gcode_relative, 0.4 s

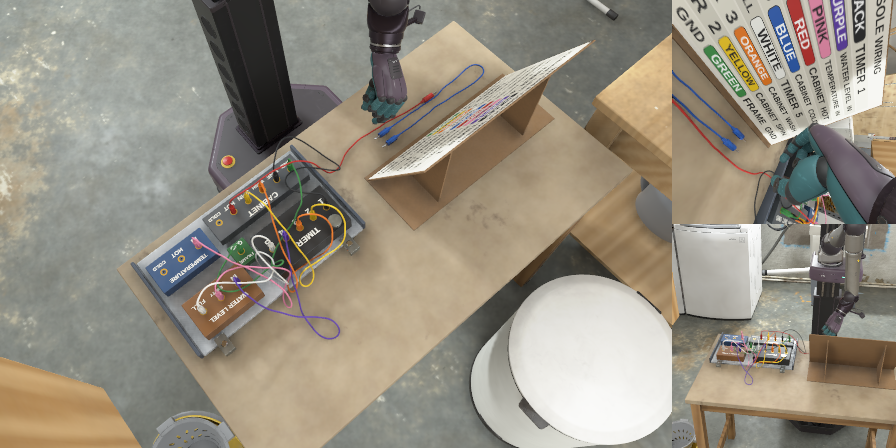R 413 14 104, -18 -51 -84, 98 -10 -15, 11, tips 15 28 124, 15 65 125, 7 43 74, -10 40 66, -21 39 59. Base. Camera 930 -433 1149, -33 21 -92, 63 77 -5

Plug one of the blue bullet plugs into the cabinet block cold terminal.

G91 G1 X0.4 Y28.1 Z-27.6 A-4.6 B-5.5 C5.7 S10.8
